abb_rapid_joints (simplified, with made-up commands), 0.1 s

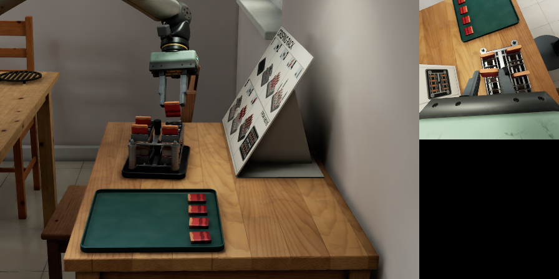R joints -15 54 24 70 -47 88 -28, 602 179 155, -3 -59 -81, -97 20 -10, 37. Torso joints 582. Base. Camera 600 -1338 564, 6 95 -31, 100 -5 2
MoveAbsJ [-15.4,53.7,24.1,69.7,-46.9,88.4,-28.3], v10, fine, tool0;
g_MoveTo 36.6;
Set_torso [581.6];
Set_base [0.0,0.0,0.0];

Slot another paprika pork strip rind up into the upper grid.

MoveAbsJ [-18.9,58.4,22.9,64.3,-49.1,93.7,-33.0], v300, fine, tool0;
g_MoveTo 35.5;
Set_base [0.2,0.0,0.0];
